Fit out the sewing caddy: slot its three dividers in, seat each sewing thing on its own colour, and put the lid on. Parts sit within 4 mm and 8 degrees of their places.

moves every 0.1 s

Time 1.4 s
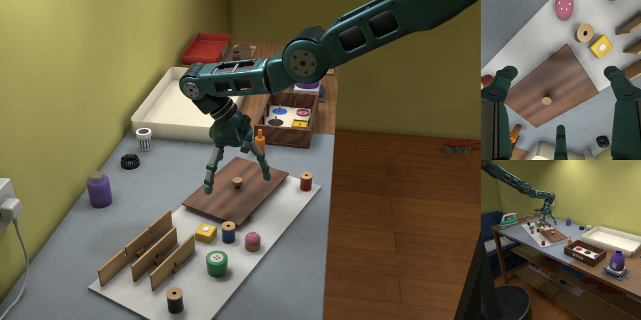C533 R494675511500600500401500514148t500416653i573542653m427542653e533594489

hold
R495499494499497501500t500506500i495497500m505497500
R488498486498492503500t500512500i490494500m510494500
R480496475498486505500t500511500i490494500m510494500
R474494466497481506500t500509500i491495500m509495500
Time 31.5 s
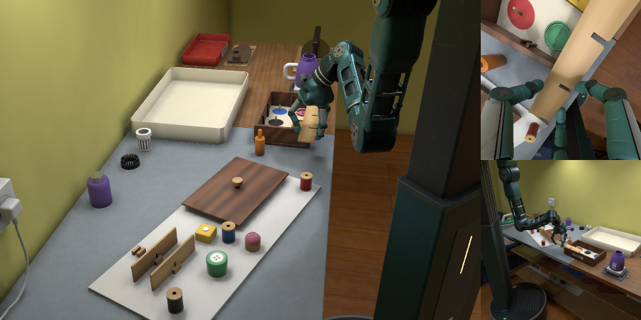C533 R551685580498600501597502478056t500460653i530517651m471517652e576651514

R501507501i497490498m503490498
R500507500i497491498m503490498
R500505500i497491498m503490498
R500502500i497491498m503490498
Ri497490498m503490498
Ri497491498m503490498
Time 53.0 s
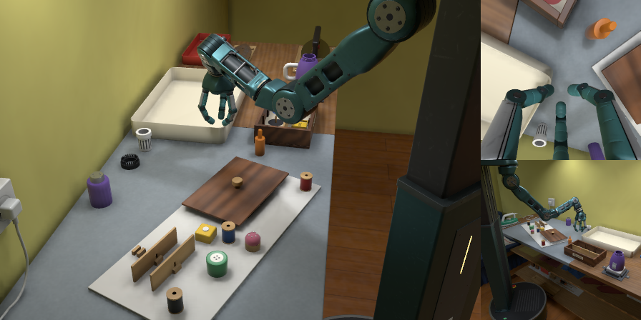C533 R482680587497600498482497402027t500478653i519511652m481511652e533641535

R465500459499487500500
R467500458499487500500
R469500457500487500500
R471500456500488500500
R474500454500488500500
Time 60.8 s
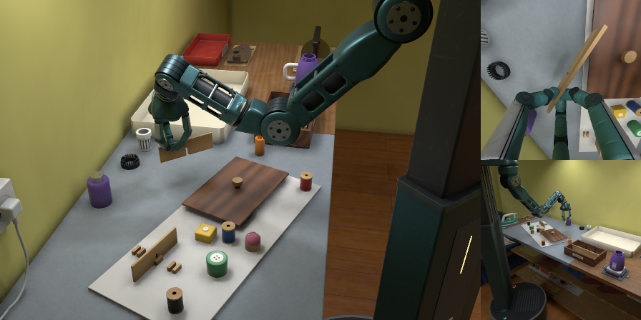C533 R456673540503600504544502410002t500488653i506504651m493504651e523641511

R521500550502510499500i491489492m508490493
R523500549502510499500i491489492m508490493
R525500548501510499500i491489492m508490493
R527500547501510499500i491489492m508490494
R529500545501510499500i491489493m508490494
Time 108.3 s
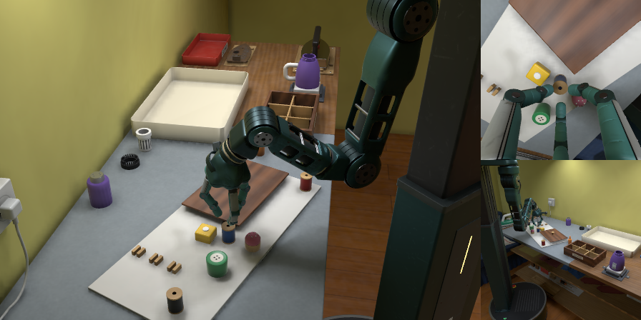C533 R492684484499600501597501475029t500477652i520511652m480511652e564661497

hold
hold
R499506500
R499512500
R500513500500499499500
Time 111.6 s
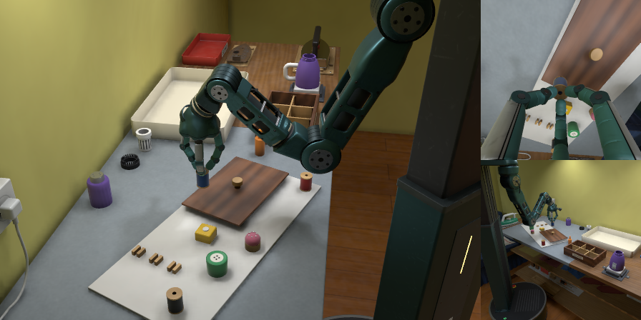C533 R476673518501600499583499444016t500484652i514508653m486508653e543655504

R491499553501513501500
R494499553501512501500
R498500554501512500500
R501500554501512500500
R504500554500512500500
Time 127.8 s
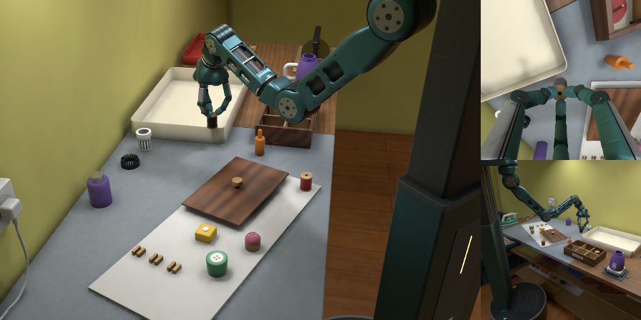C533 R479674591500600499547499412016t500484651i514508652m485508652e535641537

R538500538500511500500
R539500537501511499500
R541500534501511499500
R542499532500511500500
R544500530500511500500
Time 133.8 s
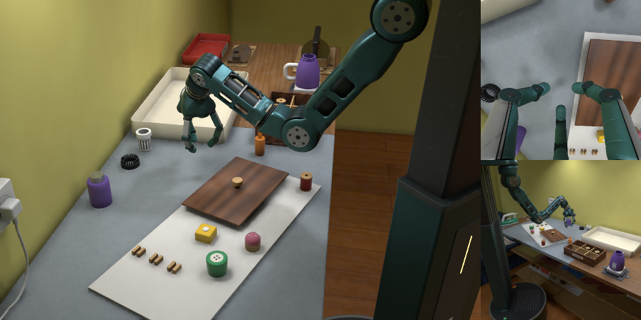C533 R471680552501600501555500416043t500470653i526515652m474515653e536650516

R488500447499490501500
R491499447499490500500
R493500447499491500500
R496500446499491500500
R499500446499490500500
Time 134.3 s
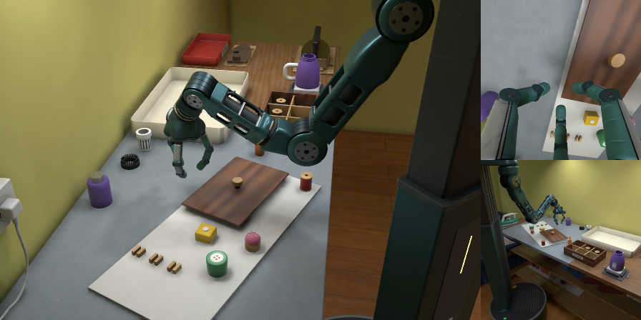C533 R466680523501600500569500427043t500470653i526515652m474515653e537652505

R503500446500490500500
R506500447500490500500
R508500447499490500500
R510500447499490500500
R514500448499490500500
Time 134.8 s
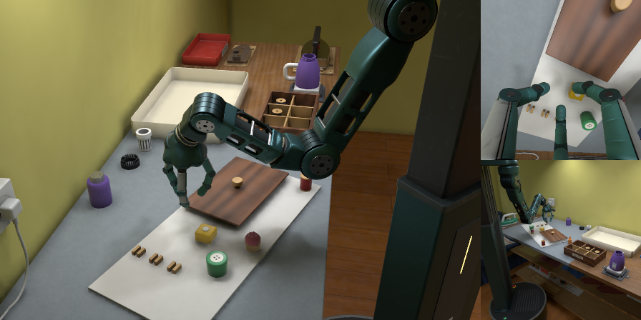C533 R469680496500600501580500440043t500470653i526515652m474515653e541653494

R517500449499490500500
R520500450499490500500
R523500452499490500500
R524503455500490500500
R524506460500490500500
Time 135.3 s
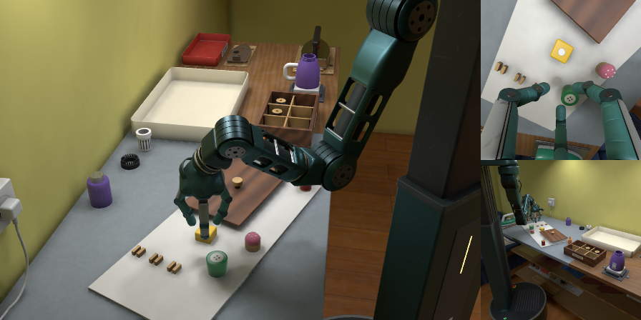C533 R481680466499600501591501458043t500470653i526515652m474515653e548655486

R518510472499493499500
R511514484499496499500
R505510493
hold
hold
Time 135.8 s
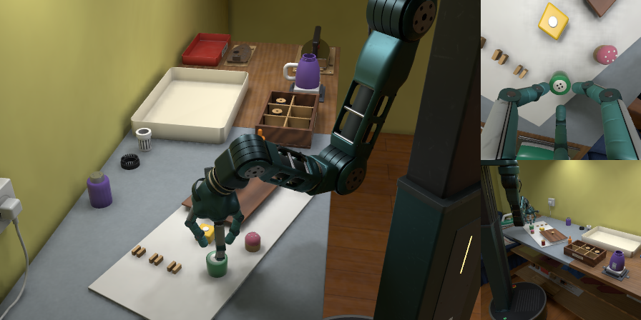C533 R487685458500600500594500465043t500470653i526515652m474515653e553656485

R499507501
R498514501
R499516501
R500512501
R500506500
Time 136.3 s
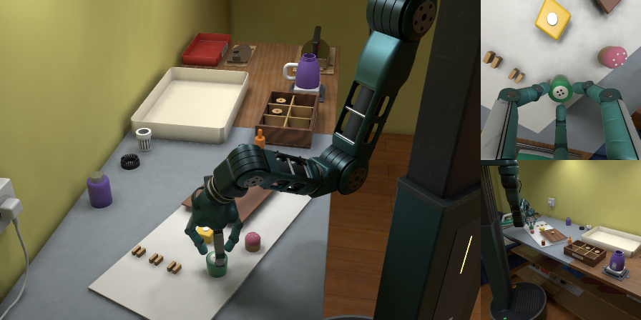C533 R487691458500600500594500465043t500470653i526515652m474515653e554657486

R500502500
hold
hold
Rt500503500i498499500m503498500
Rt500506500i496497500m505497500
hold
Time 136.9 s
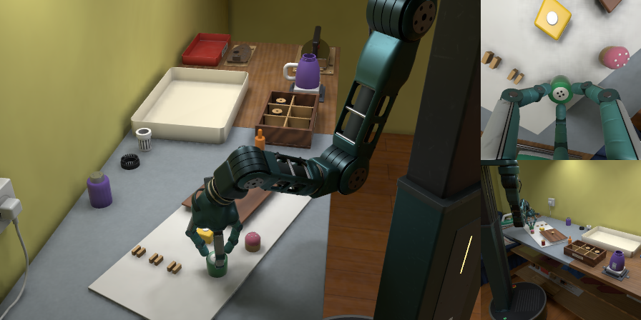C533 R487691458500600500594500465036t500474653i523513653m477513653e554657486

Rt500506500i496497500m505497500
Rt500501500i498499500m502499500
Rt500505498i495497498m506496497
Rt500508497i490494496m511494495
Rt500509497i490494496m511493495
R500500500t500508497i489493495m512493495
R500492500
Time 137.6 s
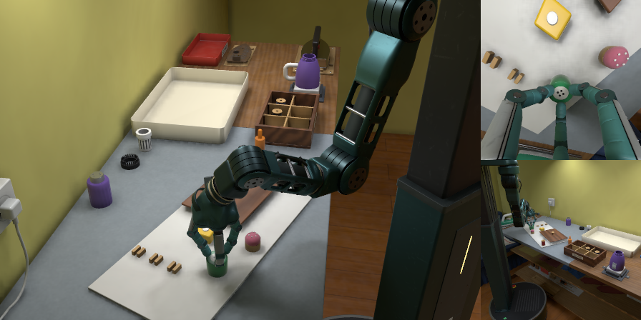C533 R487691458500600500594500465029t500479652i520512652m480512653e554657486

R499482501t500507497i490494496m511494495
R496470506500502500500t500506498i492495497m509495496
R493463514500505500500
R489466527500509500500
R485474538500512500500t500507497i490494495m511494495
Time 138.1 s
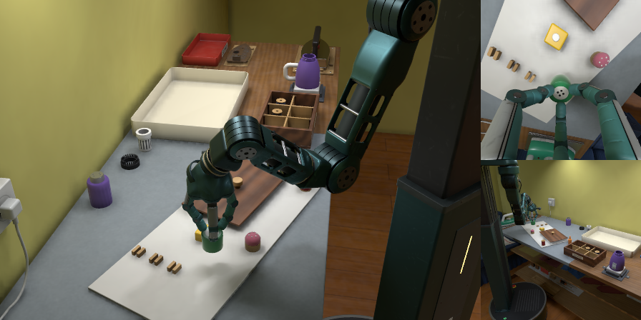C533 R484677462500600500592500460029t500479652i520512653m480511653e548655484

R485482545500513500500t500508497i489494495m512493495
R486488549500514500500t500508496m512493494
R488492550500515500500
R491495551501515500500t500506497i492495496m509495496
R494497551501514500500i491495496m510494496
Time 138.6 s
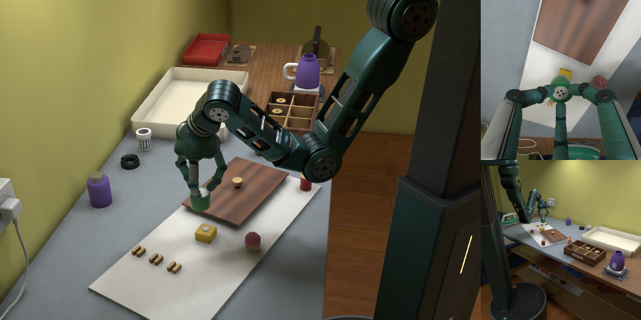C533 R476670491500600499576500436029t500479652i520512653m480511653e540653492

R496499551500514500500t500506498m509495496
R499500552500515500500i492495496
R503500552501515500500
R506500551501514500500
R508500551501514500500i491495496m510494495
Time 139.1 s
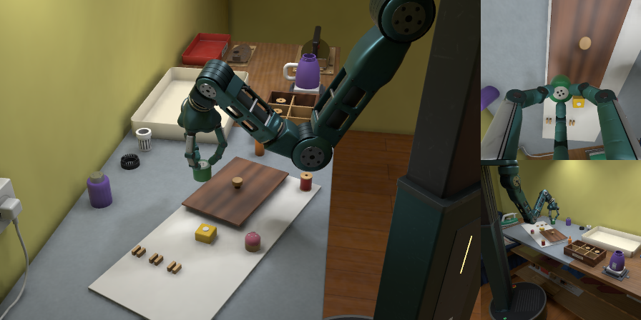C533 R476669519500600499556499417029t500479652i520512652m480511653e538652503

R511499551501515500500t500507497i490494495m511494495
R514500550501515500500t500506498i492495497m509495496
R517500549500514500500
R519500548500514500500i492495496
R522500546501515500500t500507497i490494495m510494495
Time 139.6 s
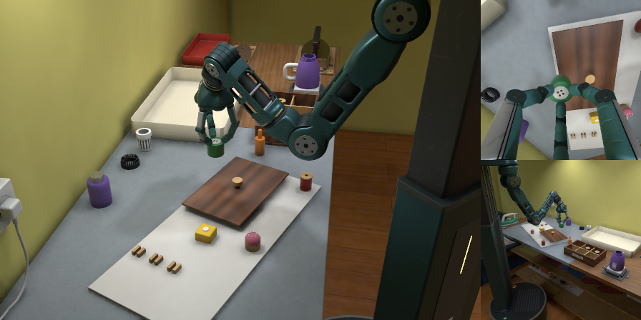C533 R484669547500600499531499405029t500479652i520512653m480511653e540652514

R524500545501515499500m511494495
R527500544500514499500t500505498i493496497m508495497
R529499543500514500500t500506498i492495497m509495496
R532499541501514500500t500507497i491495496m510494495
R534500540501515500500i490494495m511494495
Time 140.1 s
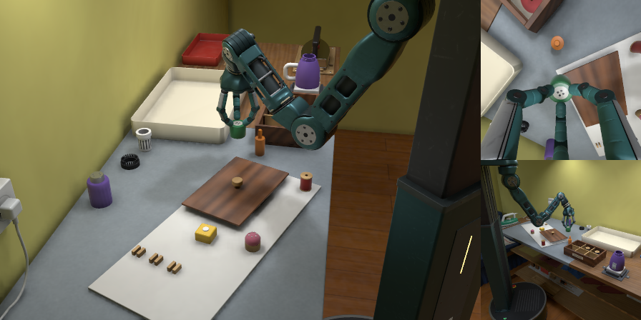C533 R499669571500600499504499400029t500479652i520512653m480511653e544652524

R536500537501515500500t500505498i493496497m508496497
R537500535501514499500
R539500533500514499500m508495496
R541500531500514500500
R543500528501514500500t500504498i494496497m507496497
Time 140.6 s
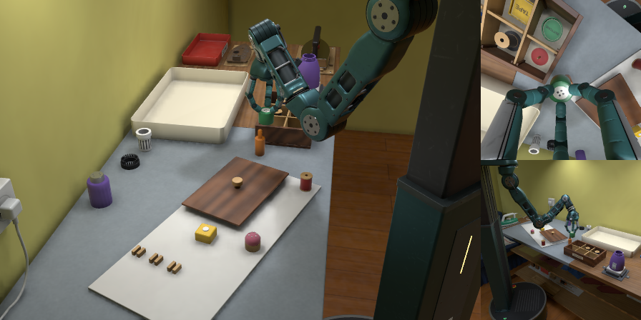C533 R520670590499600499477499403029t500479652i520512653m480511653e551651533

R545501526501514499500
R544504522500514499500t500505498i493496497m508495496
R539508518500512500500
R528513512500508500500i492496497
R516514507501505499500t500506498i492495496m509495496
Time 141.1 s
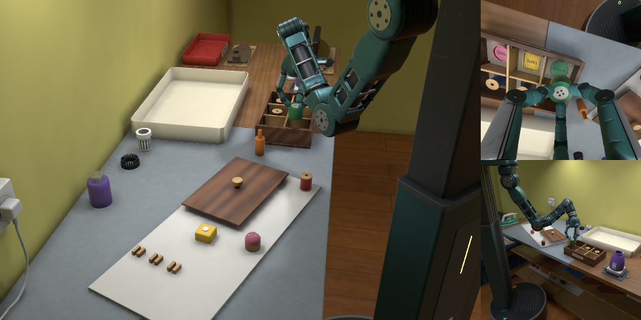C533 R542673601499600499455499411029t500479652i520512653m480511653e559652537

R506509502501502499500
R501503500
hold
hold
R499507500
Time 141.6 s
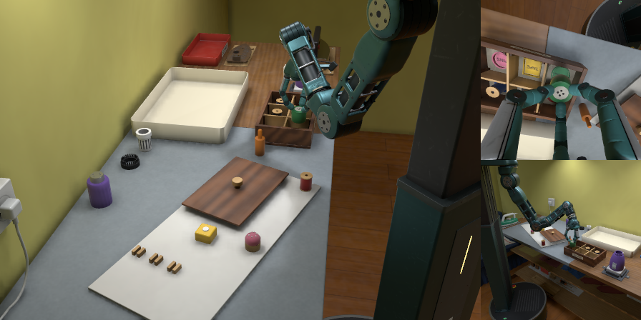C533 R543676602500600500454500411029t500479652i520512653m480511653e560653536

R499514500
R500518499
R500518500
R500518500
R500518500
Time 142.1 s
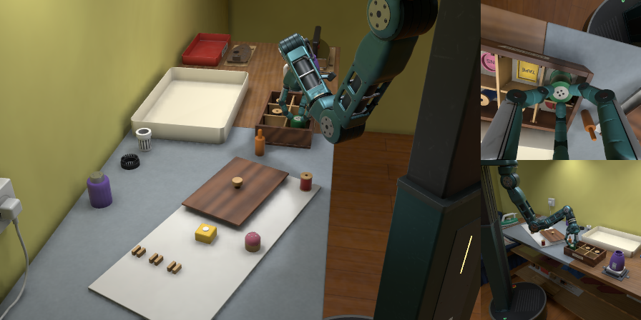C533 R543685602500600500454500411029t500479652i520512653m480511653e562654533

R500515500
R500511500
R500506499t500505498i493496497m508495496
hold
R500500500
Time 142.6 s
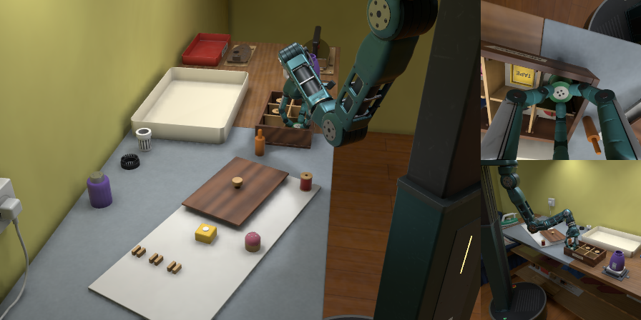C533 R543690602500600500454500411029t500479652i520512653m480511653e563655531

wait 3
Rm508496497
R500499500t500500499i497498498m503498498
Rt500496500i501501500m498501500
Rt500495500i503502500m497502500
Rt500495500m496502500
hold
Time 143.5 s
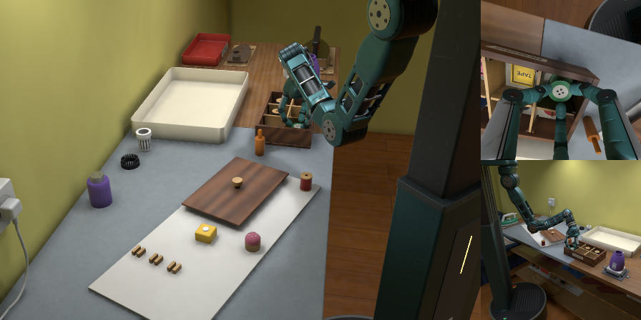C533 R543690602500600500454500411035t500474652i522513652m478513653e563655531

R500498500t500499500
R500493500
R500490500
R500489500
R500491500
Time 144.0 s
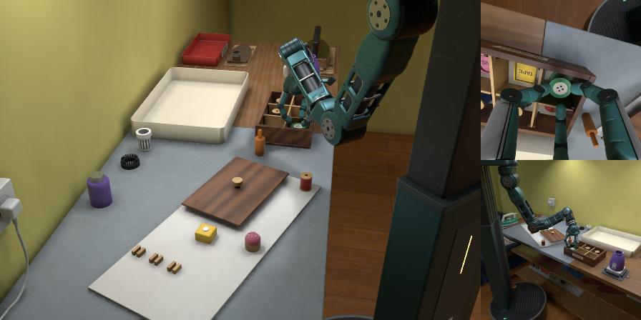C533 R543686602500600500454500411038t500473652i523514653m477513652e562655532

R500495500
hold
hold
hold
R495491498500503500500t500494500i505503500m495503500
R488483496500507500500
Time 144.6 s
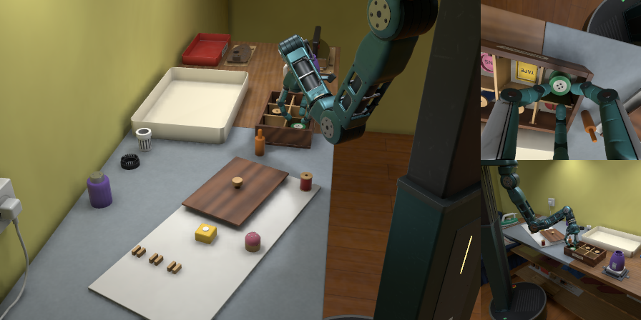C533 R543683601500600500452500412040t500471652i524514653m476514652e561654533

R474483490500515500500m495503500
R460489485500523500500i502501500
R450495488504525501500
R446499495508523503500
R442500500511520507500
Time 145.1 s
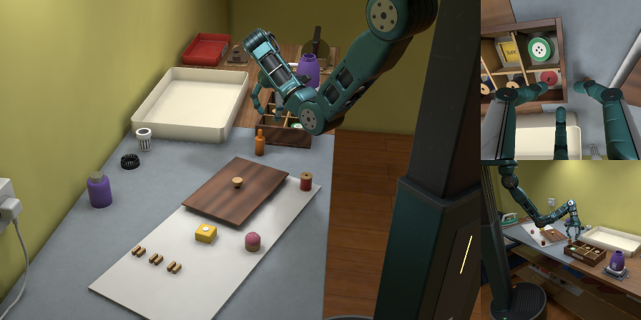C533 R521678596499600507423503436050t500467652i528516653m471517652e547649536

R438500503513517511500
R434500501511516515500
R431500495509516519500
R427501487505519525500
R428501479500522529500
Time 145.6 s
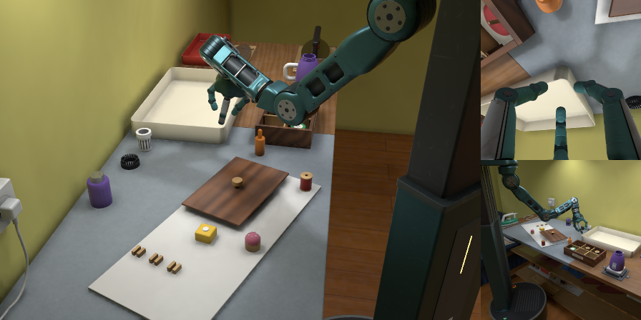C533 R487678596479594527408491461050t500467652i528516653m471517652e532641535

R441500476495522527500
R456500475492520523500
R463500475490519521500
R465500474489519520500
R469500470486521518500
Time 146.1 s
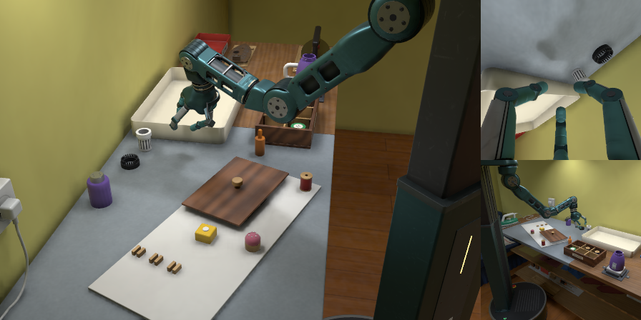C533 R459678582451582531414449501050t500467652i529516653m471517652e526638531

R474500465482523515500
R476500462479524513500
R479500460478524512500
R486499458478523508500
R493499457478522503500
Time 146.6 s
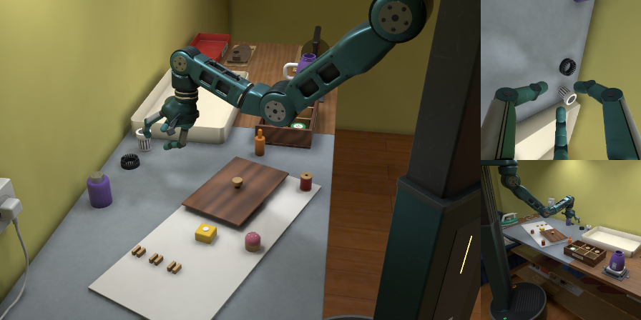C533 R444678559445579526444442560050t500467652i529516653m471517652e524638527

R496499456477521500500
R498500453476521499500
R506499440474523494500
R516499428472524488500
R525499427476522484500
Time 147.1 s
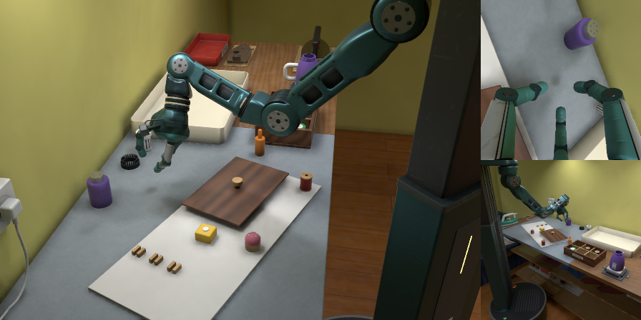C533 R447678528461592507476483596050t500467652i529516653m471517652e525641520

R531499432482519482500
R536500440489517482500
R539501447494516482500
R540502452498517483500
R537505454501519485500
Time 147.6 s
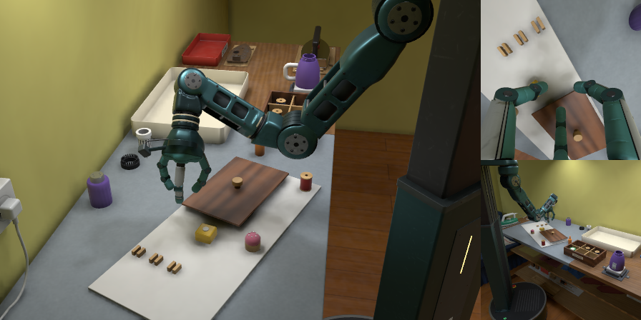C533 R468678495493600497508503600050t500467652i529516653m471517652e533649507

R525511456502521491500
R513517460501522497500
R506520472499517499500
R503520486499509500500
R501512495
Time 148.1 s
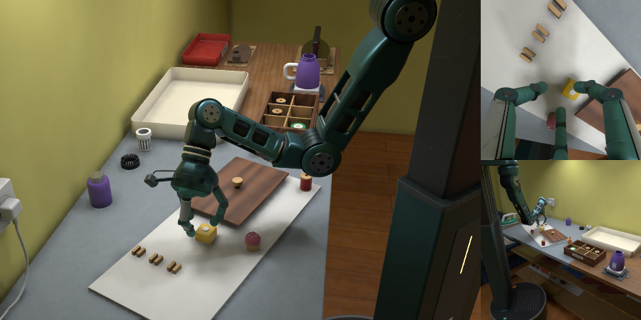C533 R476687478501600500539500592050t500467652i529516653m471517652e543654499

R501504499
hold
hold
R500507501500501500500
R499514502501501501500
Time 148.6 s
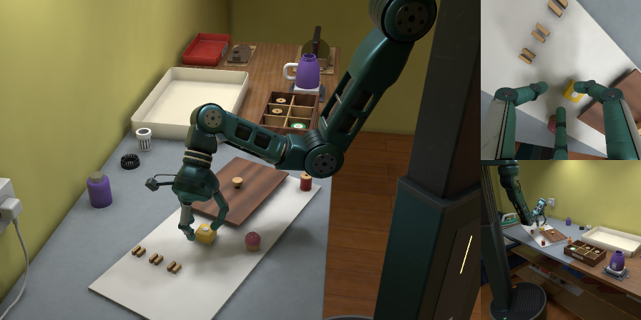C533 R476688477500600499540500592050t500467652i529516653m471517652e544655499

R499514501
R500510500
R501506500
hold
R500500500
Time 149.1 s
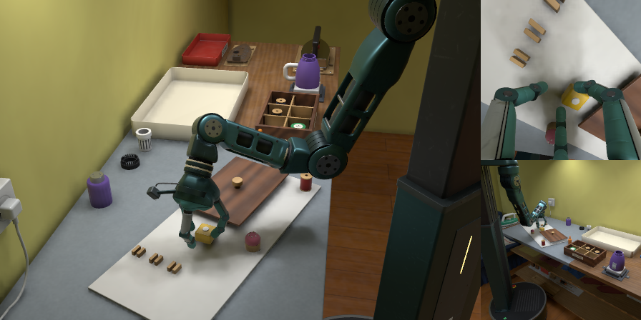C533 R476694478500600500540500592050t500467652i529516653m471517652e546656499

hold
Rt500502500i497498500m502499500
R500500500t500508500i492496500m507496500
R500501500t500511500i490494500m510494500
Rt500502500i497498499m503498499
Rt500505498i492495497m508495497
Rt500506497i488493494m512493495
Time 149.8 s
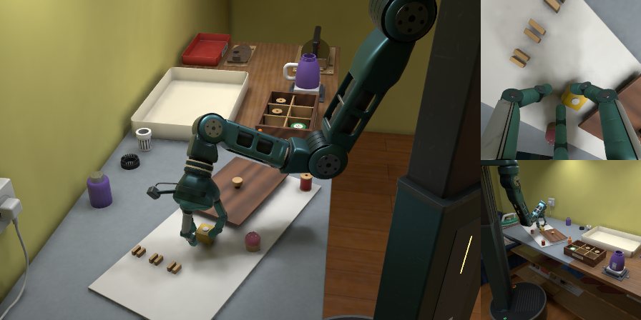C533 R476694478499600500540500592037t500474652i523513653m476514653e546656499

Rt500507497
Rt500504499
R500499500
R500491500
R499480501499501500500
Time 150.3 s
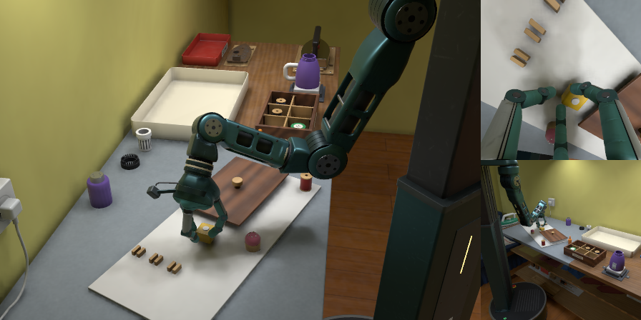C533 R476693478500600500540500592032t500482649i523513653m476514653e546656499

R498468506499502500500
R496461514499504500500
R492462527499507501500
R490469538498509501500
R490478546497511501500
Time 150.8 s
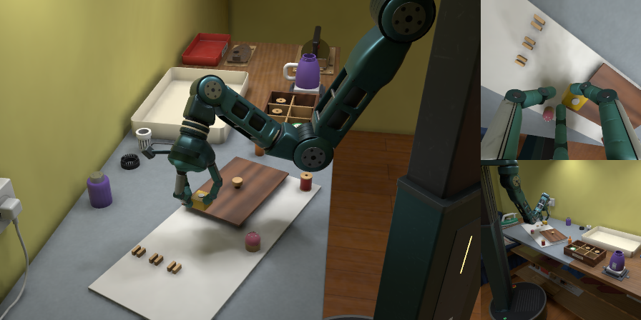C533 R472675489498600498549503587031t500482650i523513653m476514653e538652503

R491485551497512501500
R494491552498512502500
R496494552498513502500
R499496553498513502500
R502498553498512503500
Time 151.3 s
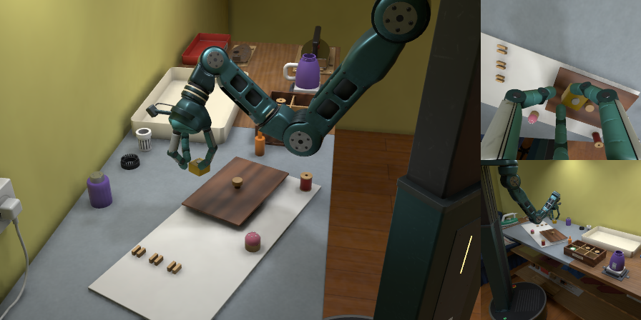C533 R469669517494600493568510573031t500482650i523513653m476514653e537650516

R505500553498512503500
R508500553498512502500
R511499552499512502500
R513500551499512503500
R516500550499512503500
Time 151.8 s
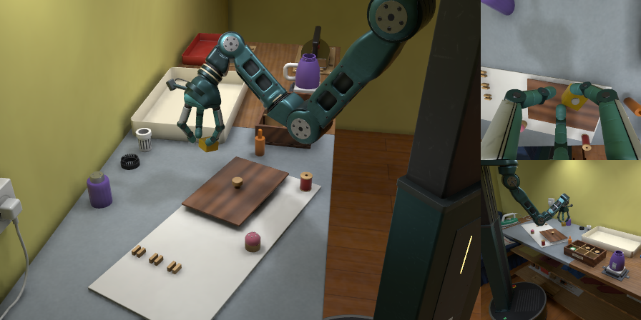C533 R474669546487599491582516555031t500482650i523513653m476514653e542649527

R519500550499512503500
R521500549499512503500
R524500547499512503500
R526500546499512503500
R528500545499512503500
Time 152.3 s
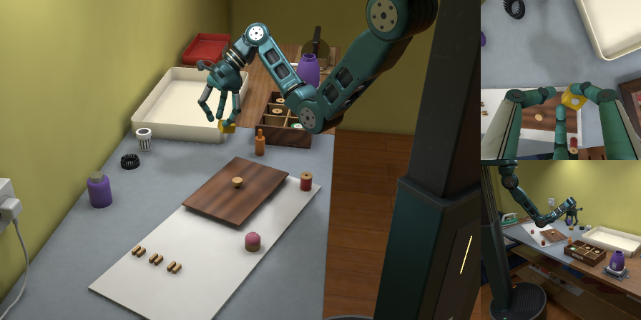C533 R484669570480598492591522536031t500482650i523513653m476514653e549649537

R530500543499512503500
R533500542500511502500
R535500540500511502500
R537500538500512503500
R538500536500512503500
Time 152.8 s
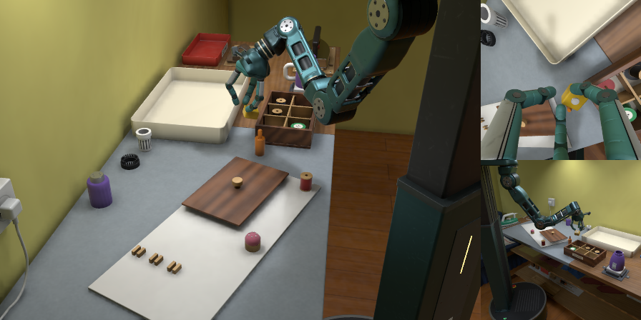C533 R503669595472596496595528513031t500482650i523513653m476514653e559648545

R540500534500511503500
R542500532500511503500
R543500531500511503500
R545501529500511502500
R545501526501511502500
